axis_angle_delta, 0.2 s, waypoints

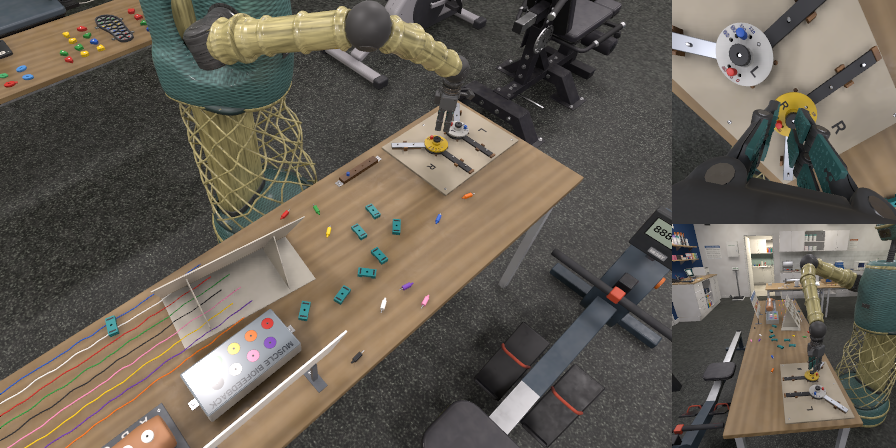R 750 143 110, 1 0 -100, 20 -98 0, 22. Base. Camera 948 -1230 1232, -25 56 -79, 91 42 0

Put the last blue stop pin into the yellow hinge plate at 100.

position: -3.8 -5.3 0.0; rotation: -0.03 0.08 -1.00 6.0
base: 0.0 0.0 0.0
